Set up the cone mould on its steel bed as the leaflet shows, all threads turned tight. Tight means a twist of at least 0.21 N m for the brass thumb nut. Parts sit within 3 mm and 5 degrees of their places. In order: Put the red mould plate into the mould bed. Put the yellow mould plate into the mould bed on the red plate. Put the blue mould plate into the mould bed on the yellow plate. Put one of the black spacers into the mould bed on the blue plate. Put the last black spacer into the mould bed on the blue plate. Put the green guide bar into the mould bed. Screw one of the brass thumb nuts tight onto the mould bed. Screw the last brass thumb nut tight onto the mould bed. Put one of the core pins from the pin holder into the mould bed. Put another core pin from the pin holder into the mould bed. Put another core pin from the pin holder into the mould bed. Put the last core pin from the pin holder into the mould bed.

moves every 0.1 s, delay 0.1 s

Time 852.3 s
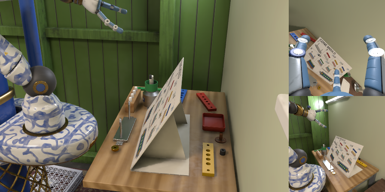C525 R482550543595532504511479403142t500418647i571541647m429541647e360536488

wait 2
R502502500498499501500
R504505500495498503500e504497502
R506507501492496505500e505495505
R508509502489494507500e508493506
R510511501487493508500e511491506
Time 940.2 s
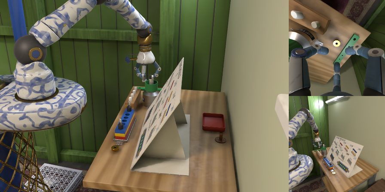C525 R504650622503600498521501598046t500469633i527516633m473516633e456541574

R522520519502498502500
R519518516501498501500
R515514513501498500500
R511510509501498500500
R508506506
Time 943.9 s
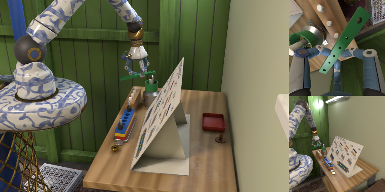C525 R491637606509600496459507591027t500475632i517511631m483511631e447521560

R477490450499476501500
R480494448499476501500
R483498447498478502500
R487501446498479503500i500494499m500494499
R489503445498479503500
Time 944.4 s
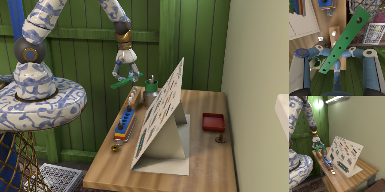C525 R482634581508600498427507568027t500475632i517511631m483511631e440511545

R490505445499480503500
R491506446499481503500
R492507446499481503500
R492508447499481503500
R493509451499482503500
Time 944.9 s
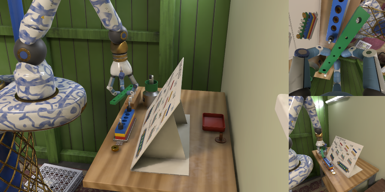C525 R477638549503600500406503534028t500475632i517511632m483511632e436507525

R494508458499484503500
R496506471499489502500
R497504482499494501500
R499501492499497501500
R500500498
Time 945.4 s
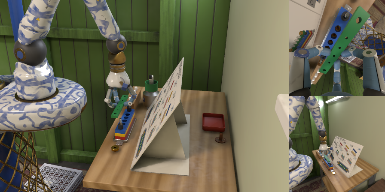C525 R475641535500600500401500516028t500475632i517511632m483511632e437508516

hold
hold
hold
R505500500e503501503
R510501499500500501500
R511502499500500502500
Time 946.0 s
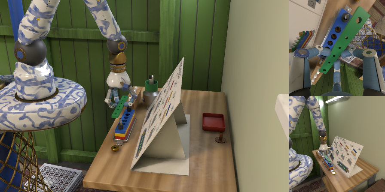C525 R476641535500600499401500516028t500475632i517511632m483511632e439509517

R509503499
R506504500
R502506501
R500506500500500500500
R500506500
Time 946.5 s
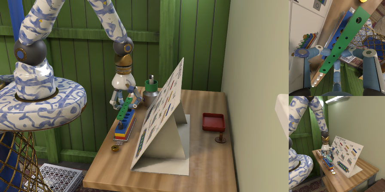C525 R479644535498600499401498516028t500475632i517511632m483511632e443511516

R500506500
R500506500
R500504500
hold
hold
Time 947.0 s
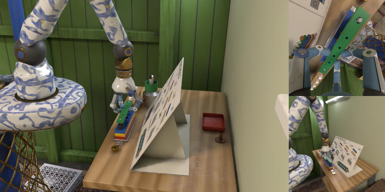C525 R479646535498600499401498516028t500475632i517511632m483511632e445513516

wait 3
R499499500
R499500500
R500502500
R500504500500500501500
R500505499
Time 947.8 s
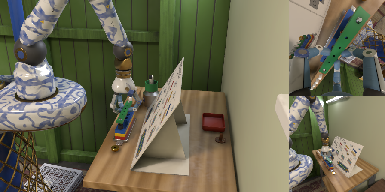C525 R479647535498600499401498516028t500475632i517511632m483511632e445513516

R500499500500500500500
hold
hold
hold
hold
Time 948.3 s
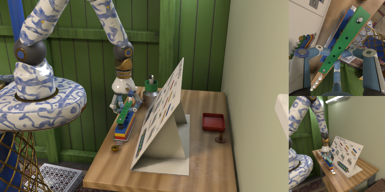C525 R479647535497600499401498516028t500475632i517511632m483510632e445513516

hold
hold
R500499499500500501500
R500498499501500502500
R500500500
R500503500
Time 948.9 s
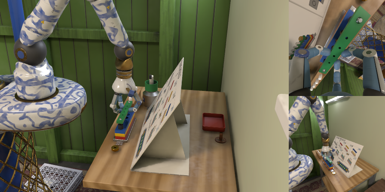C525 R479647535496600500401496516028t500475632i517511632m483510632e446513515

R500505500
R500505500
R500504500
R500504500
hold
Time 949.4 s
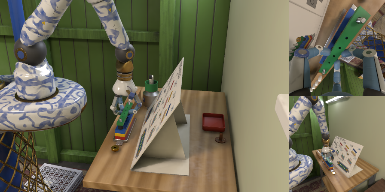C525 R479649535496600500401496516028t500475632i517511632m483510632e448515515

hold
hold
Rt500504498i500497499m500497499
Rt500501500i500499500m500499500
Rt500499500i501500500m499500500
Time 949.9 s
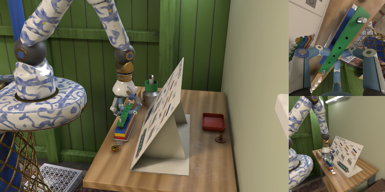C525 R479650535496600500401496516028t500475632i517511632m483511632e448515515

Rt500498500i502501500m498501500
Rt500498500i503501500m497501500
Rt500498500i503501500m497501500
Rt500494500i508504500m492504500
Rt500496500
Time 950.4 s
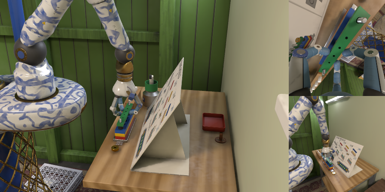C525 R479650535496600500401496516037t500470633i521513632m479513632e448515515

Rt500498500m495503501
Rt500501500i503501501
hold
Rm499500500
R500495500
R500485501
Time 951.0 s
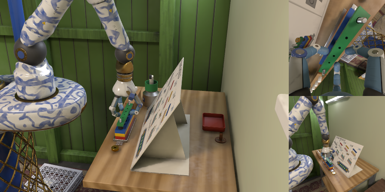C525 R479649535496600500401496516046t500469633i527515633m473515633e447515515

R499476509500502497500t500503500i497499500m502499500
R499472524501505490500t500501500i497498499m503498499
R500476538502507486500t500499500i499499500m501499500
R501484547504509486500t500501500i499499500m501499500
R503492551507510489500t500502500
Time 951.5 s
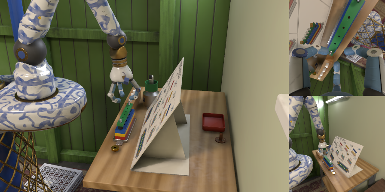C525 R479637546511599502403510524042t500470633i525514632m475514632e436507522

R503498553508510493500
R502502552508509496500
R503504553508509497500
R503504553508510498500
R503505553508510499500
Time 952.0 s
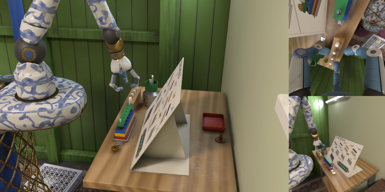C525 R481638578522597513412515545040t500472633i524514633m476514632e435507542

R505506552508509500500
R507507551508509501500
R510510551506509501500
R515513549504509502500
R522517544501510503500e518527532
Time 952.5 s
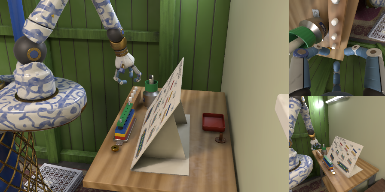C525 R484642603523595519420508559040t500472633i524514633m476514632e439513555

R529523537499511505500e524534530
R532527528495511508500
R533528517491510513500
R527524508490509515500
R518517503493506513500
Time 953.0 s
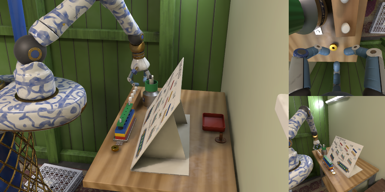C525 R500656619507600503433502575040t500472633i524514633m476514632e457539570

R509509501497503508500
R504504499499501503500
hold
hold
R500499500
hold
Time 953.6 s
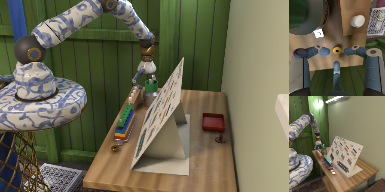C525 R502659619500600500435500576040t500472633i524514633m476514632e461545570

hold
R500508501
R500516501t500503500i498499500m502499500
R500517501t500505500i496498500m504498500
R500513500i496498500m504498500
R500508500t500504500i496498500m504498500
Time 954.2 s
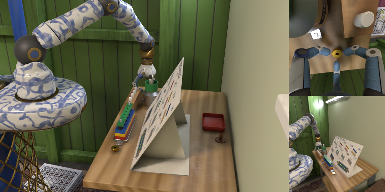C525 R502665619500600500435500576034t500476632i522513633m478512632e462549572

Ri496498500m504498500
Rt500503500i496498500m504498500
Rt500503500i496497500m504498500
Rt500504500i500499500m504498500
Rt500500499i498499499m501499499
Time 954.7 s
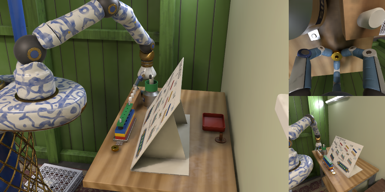C525 R502666619500600500435500576025t500479633i518510633m483510633e463550572

Rt500501498i495497497m504498497
Rt500503497i492496495m506496496
Rt500503498i495497497m504498497
hold
R500497500
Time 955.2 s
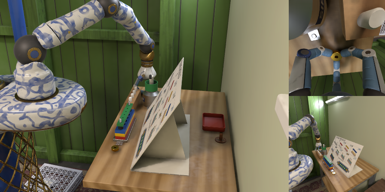C525 R502666619500600500435500576023t500479632i516510632m483509632e463550572

R499488500
R497477499499498499500
R490464495498491497500
R483456491496484495500
R477455482495479493500t500503498i495497497m505498497
